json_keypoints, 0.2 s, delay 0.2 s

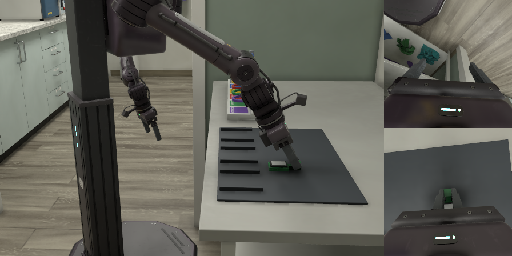R 231 -641 845, 42 -27 -87, -53 -85 0, 17. L 220 268 638, 30 0 -96, 0 100 0, 110. Base. Camera -487 -1441 1305, 44 84 -33, 88 -47 -1
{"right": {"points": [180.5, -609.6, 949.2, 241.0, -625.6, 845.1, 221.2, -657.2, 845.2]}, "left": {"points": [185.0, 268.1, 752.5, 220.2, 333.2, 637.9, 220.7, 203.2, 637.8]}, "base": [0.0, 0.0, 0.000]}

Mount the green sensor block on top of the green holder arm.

{"right": {"points": [208.9, -586.7, 985.0, 265.0, -610.0, 881.0, 254.2, -627.3, 881.0]}, "left": {"points": [185.1, 268.3, 752.6, 220.3, 333.2, 637.8, 220.7, 203.2, 638.0]}, "base": [0.1, -0.1, 0.000]}
